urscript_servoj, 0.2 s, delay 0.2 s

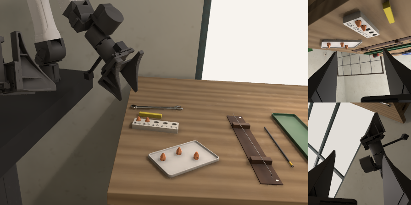R joints 44 -57 167 -7 77 -23, 247 -92 188, 53 82 -20, -82 45 -34, 75. L joints 23 -16 151 -4 92 -1, 356 180 92, 71 -27 -65, 38 92 3, 73. Camera 538 -591 403, -12 91 -39, 99 15 6
servoj([0.7644, -1.0029, 2.9082, -0.1252, 1.3458, -0.4072]) # right
rq_move(0) # right
servoj([0.4045, -0.2831, 2.6331, -0.0697, 1.6036, -0.0178]) # left
rq_move(6) # left

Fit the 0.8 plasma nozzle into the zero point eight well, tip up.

servoj([0.4087, -0.4594, 2.6574, 0.0759, 1.6073, -0.0161]) # left
